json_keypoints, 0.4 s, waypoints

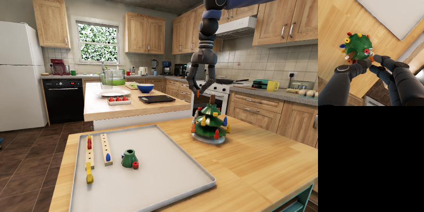R 732 -349 219, 3 2 -100, 96 27 3, 0, tips 0 -9 176, 15 15 179, -15 5 176. Base. Camera 370 261 318, 69 -67 -26, -69 -72 3
{"arm": {"points": [728.7, -350.9, 338.5, 722.7, -351.3, 218.3, 741.9, -345.9, 219.0], "thumb": [0.0, -9.3, 176.2], "index": [15.2, 15.0, 178.9], "middle": [-15.2, 5.4, 175.5]}, "base": [0.0, 0.0, 0.000]}

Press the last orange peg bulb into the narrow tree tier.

{"arm": {"points": [666.8, -403.7, 331.9, 660.5, -404.7, 211.7, 680.1, -400.5, 212.3], "thumb": [0.0, -2.3, 173.3], "index": [15.2, 2.0, 173.9], "middle": [-15.2, 4.0, 174.9]}, "base": [0.1, 0.0, 0.000]}
